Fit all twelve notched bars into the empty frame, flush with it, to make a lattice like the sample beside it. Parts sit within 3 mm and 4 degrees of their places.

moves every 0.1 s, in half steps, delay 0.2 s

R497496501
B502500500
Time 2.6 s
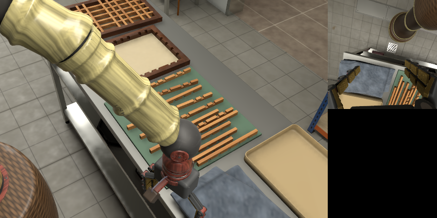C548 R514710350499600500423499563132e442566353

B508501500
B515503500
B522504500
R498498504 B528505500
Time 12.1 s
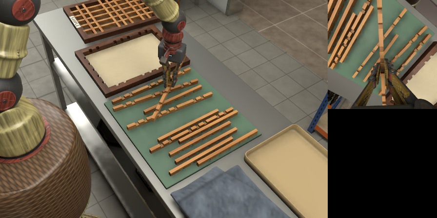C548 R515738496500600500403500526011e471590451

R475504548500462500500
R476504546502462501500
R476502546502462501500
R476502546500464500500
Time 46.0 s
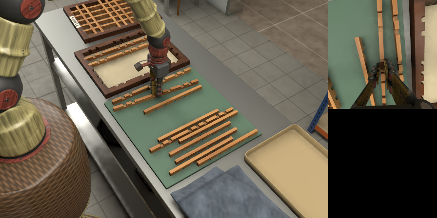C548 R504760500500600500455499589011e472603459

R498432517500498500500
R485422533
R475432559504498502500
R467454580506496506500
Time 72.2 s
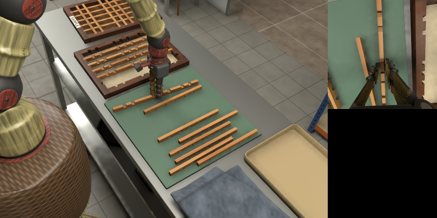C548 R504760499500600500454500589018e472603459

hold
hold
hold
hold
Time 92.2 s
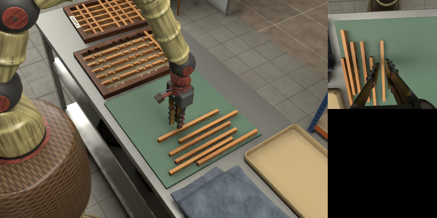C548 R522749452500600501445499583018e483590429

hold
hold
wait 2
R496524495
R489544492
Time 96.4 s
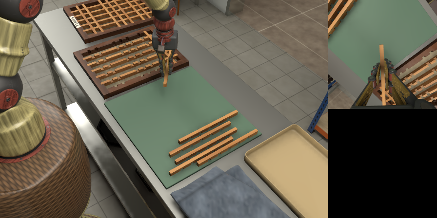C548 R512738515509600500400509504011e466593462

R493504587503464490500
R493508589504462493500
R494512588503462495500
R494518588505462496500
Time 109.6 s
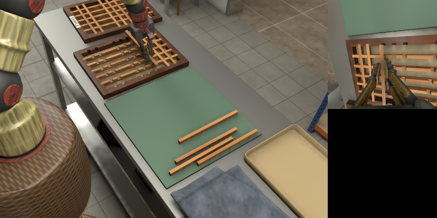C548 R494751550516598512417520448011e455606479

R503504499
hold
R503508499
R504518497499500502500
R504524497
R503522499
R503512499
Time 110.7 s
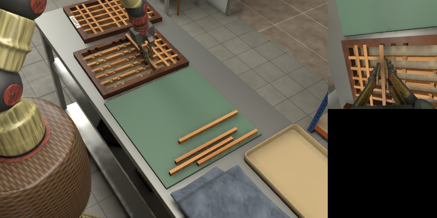C548 R494755549516598512417520448011e456609480

R499506497
R499508497494500506500
R504510500490500515500
R510512503486500522500
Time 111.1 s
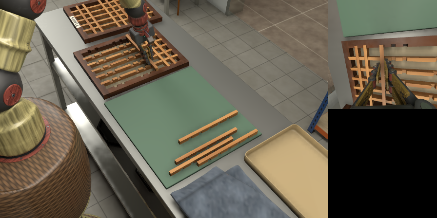C548 R493756549516598510417518447011e456609480

R512514504483500523500
R507510504486500518500
R504508502492500507500
R502506501496500500500
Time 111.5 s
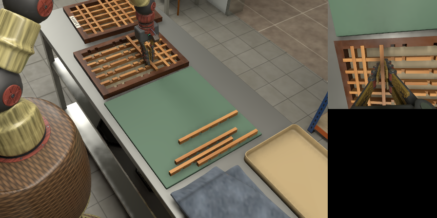C548 R495758550501600498416500446011e462617483

hold
hold
hold
R504504500500500500510
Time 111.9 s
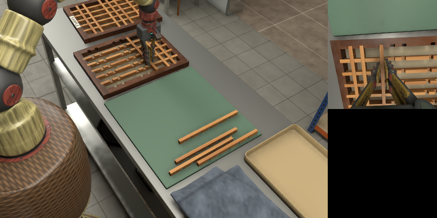C548 R494758550501600497416499446011e461618484

R504504500500500500507
hold
hold
hold
hold
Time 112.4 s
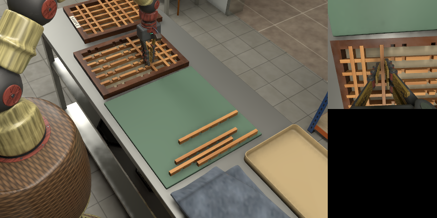C548 R495758550501600497416499446021e462618484

R503492499
R503470499
R508448489500504500500
R520432467499512502500
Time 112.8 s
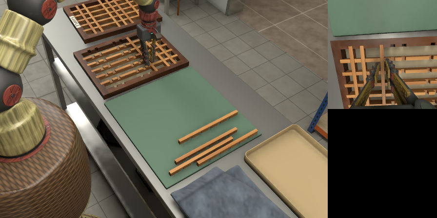C548 R494756550501600497416499446018e461615483

R529436445499522502500
R537456431499532502500
R538480425499536502500
R539492426499538502500
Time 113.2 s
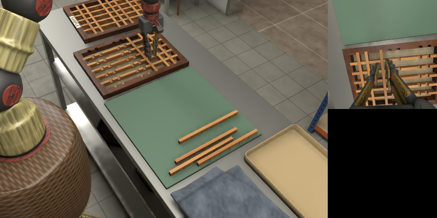C548 R499742539501600497408499460018e463603474

R540498424500538500500
R541500422498538499500
R539502421497538501500
R541504422499536502500
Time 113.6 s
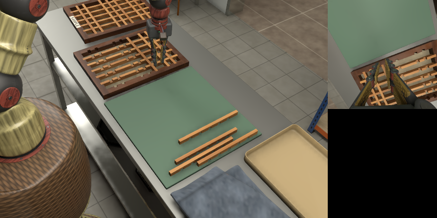C548 R506740524500600497401499484018e467597465

R539504421500536500500
R539504421500538500500
R540502424500538500500
R539506421500538500500
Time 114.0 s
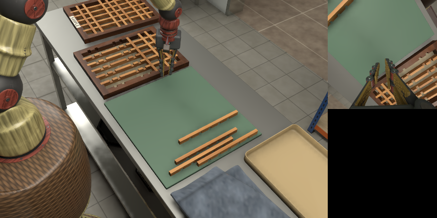C548 R515740505499600498401499516018e473594456

R541504422501536498500
R539504421500536500500
R540502424498538499500
R539504421498538499500
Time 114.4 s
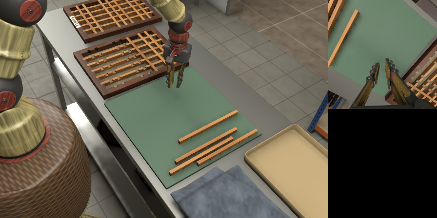C548 R523740490499600500408499539018e478592446

R539506421500538500500
R539508421500538500500
R540510424498536499500
R540514424498536499500
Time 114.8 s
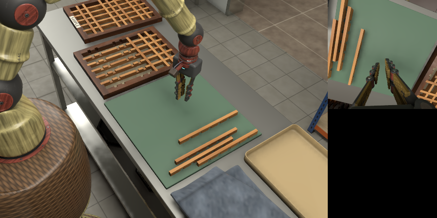C548 R531740471499600501426499567018e483591437

R539520426498532499500
R536528428498524499500
R528534447498514499500
R517536473
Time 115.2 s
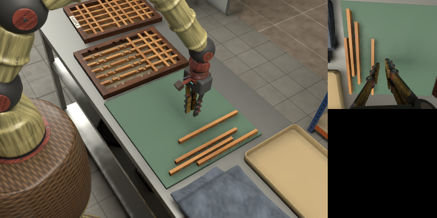C548 R538743457499600500442499581018e488593429

R508528493
R503516499
hold
hold
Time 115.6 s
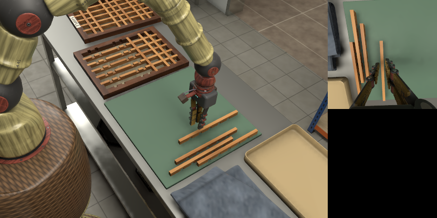C548 R541748451500600500445500583018e491596428

hold
hold
hold
hold
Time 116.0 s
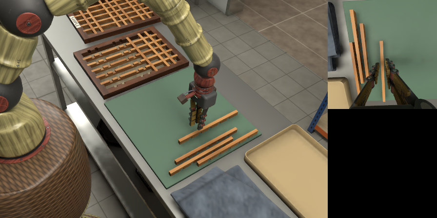C548 R541748451500600500445500583018e491596427

hold
R496526495
R490544490
R490546490
R498534495
R501528498
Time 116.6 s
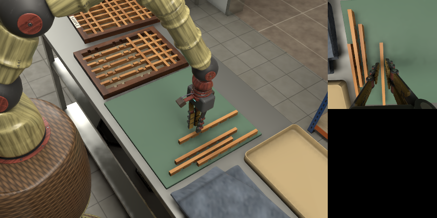C548 R539754450500600500445500583018e493600428

R503522499
hold
hold
R504504502500500500482
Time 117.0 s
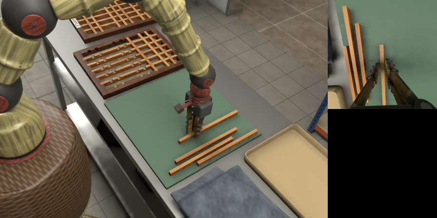C548 R538759449500600500445500583018e494602428

hold
R504504500
hold
hold
hold
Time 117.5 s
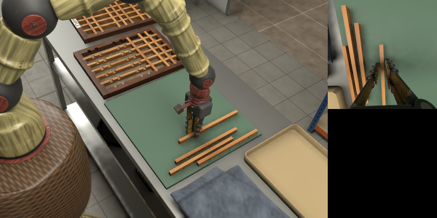C548 R538759449500600500445500583016e494602428

hold
hold
hold
hold
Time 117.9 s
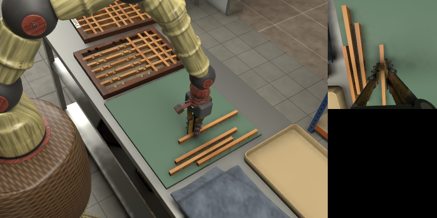C548 R538759449500600500445500583011e494602428

R503482499
R503456504
R496432520500492500500
R481426540499482502500
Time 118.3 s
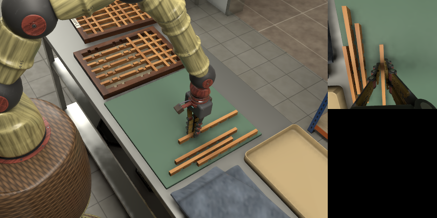C548 R538755449500600500445500583011e492599427

R473440560499472502500
R467462571499466502500
R463482578499462502500
R464490581502462501500
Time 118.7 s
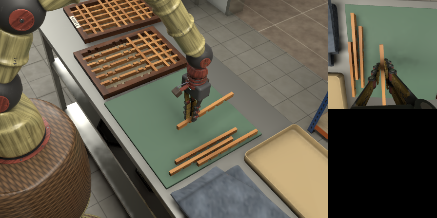C548 R533741459500600500433501574011e483589432

R461498581502462501500
R460502580500462500500
R460502580499462497500
R461502581500462496500
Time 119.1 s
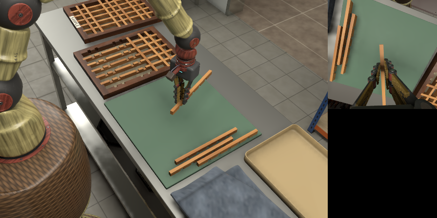C548 R524739476501600499414501552011e477588441

R461504581500462496500
R461504579500464496500
R461504579501464494500
R461504579502462492500
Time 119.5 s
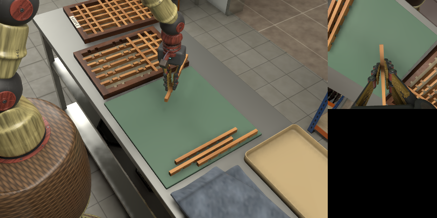C548 R515738493504600499403505525011e469588451

R459504578502462492500
R461502579502464492500
R461502577501464494500
R461504579501464494500
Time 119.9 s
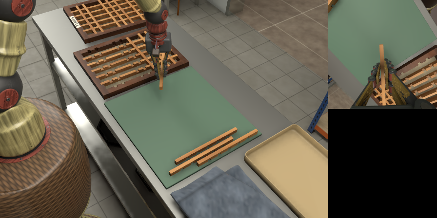C548 R504739512512599501401512494011e462589459

R461508579504462493500
R461512577506462494500
R462516575505462496500
R464524576504464497500
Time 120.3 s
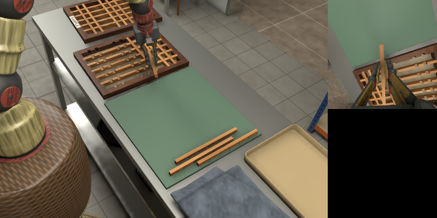C548 R495740529516599507407517467011e455591467

R466538568503472499500
R475546557503482499500
R488546532
R499538511502498501500
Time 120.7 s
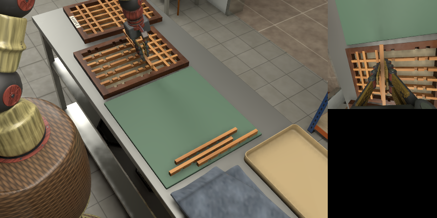C548 R487745543516598511416519450011e451599475

R503522499
hold
hold
hold
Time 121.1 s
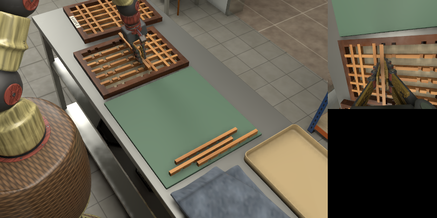C548 R486751545516598512417520448011e452602477

hold
hold
hold
hold
hold
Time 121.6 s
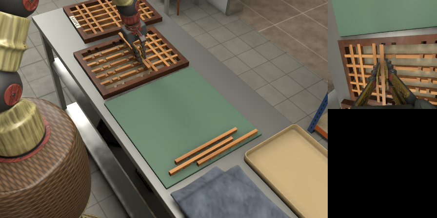C548 R486751545516598512417520448011e452602477

R504502500
hold
R504502500
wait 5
R503514499
R503524499
R503526499
R504518500
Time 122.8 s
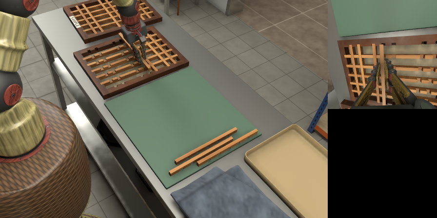C548 R486753545516598512417520448011e452603478

R506510497
R508504493
R505504496498500499500
R504506497496500498500
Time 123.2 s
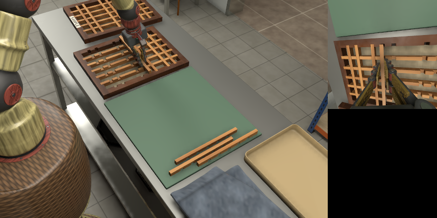C548 R486755544516598512417520448011e453605478

R499506497
R499506497497500501500
R504508497493500510500
R509510500487500520500
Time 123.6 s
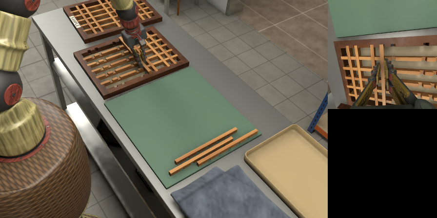C548 R486756544516598510417519447011e452605478

R512512504484500526500
R509512505483500523500
R505510503489500512500
R504508502495500502500
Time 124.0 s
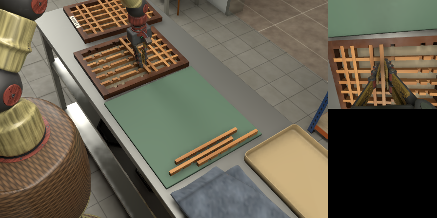C548 R487757545501600499415501447011e458611481

Re481500528
hold
hold
hold
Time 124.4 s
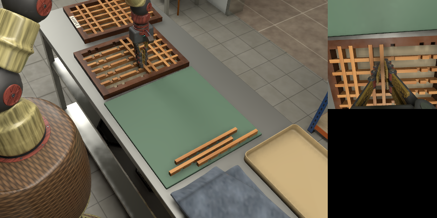C548 R487758545501600497415499447011e458612483

hold
hold
R502504501
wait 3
R503504499498500499510
R503504499498500499507
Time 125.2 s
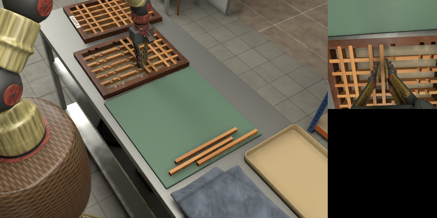C548 R487758545501600497415499447011e458612483

R502504501499500502500
hold
hold
hold
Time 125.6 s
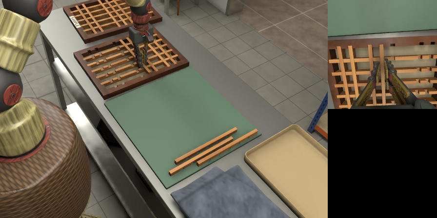C548 R487758545501600496415499447015e458613483

R503492499
R503472499
R515448490500504500500
R531430471500510500500
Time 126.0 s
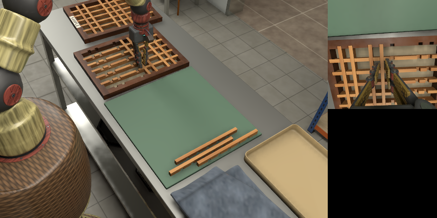C548 R487755545501600496415499447018e458610482

R549434451500520500500
R563456436499530502500
R570480428499536502500
R574492428499538502500
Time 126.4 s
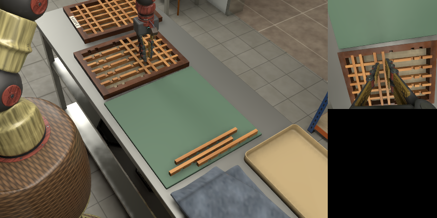C548 R496741535500600497409499459018e461599473

R572498427498538499500
R572502425498538499500
R572504425500538500500
R573504426500538500500
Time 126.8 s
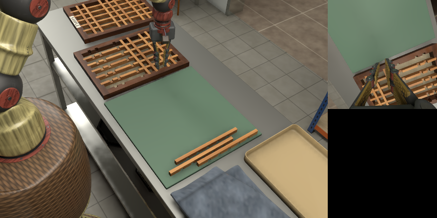C548 R511740519499600497401499487018e470597464

R573504426498538499500
R573504426498538499500
R573504426500538500500
R573504426500538500500
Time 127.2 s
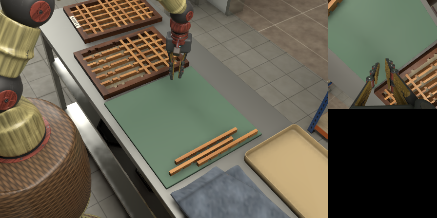C548 R526740503499600498401499516018e479597455

R572504425500538500500
R572504425501538498500
R573504426499538497500
R573504426499538497500
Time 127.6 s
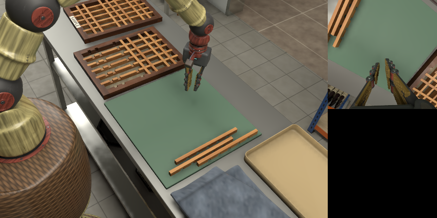C548 R541740487498600499410498543018e487598445

R573506426501536498500
R573508426501536498500
R573510426498538499500
R571514427498538499500
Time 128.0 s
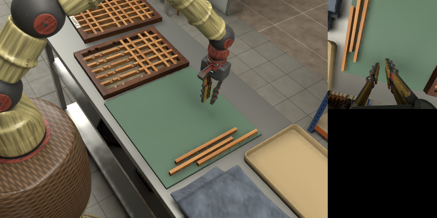C548 R556740470499600501425499567018e495601436

R568520432499532497500
R561528440499522497500
R546536456498512499500
R526538477
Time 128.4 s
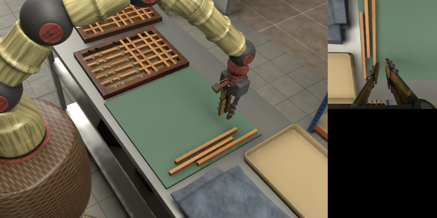C548 R571744454500600500444499583018e502608428

R511528492
R505514498
hold
hold
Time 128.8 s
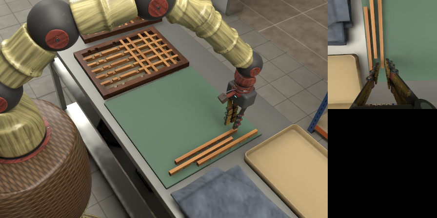C548 R573748452500600500445500583018e505612427

hold
hold
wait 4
R505506503
hold
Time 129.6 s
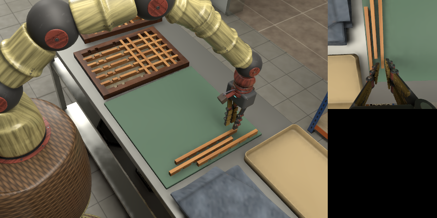C548 R573748452500600500444500583018e505612427

hold
hold
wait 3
R508524502500502500500
R512544504
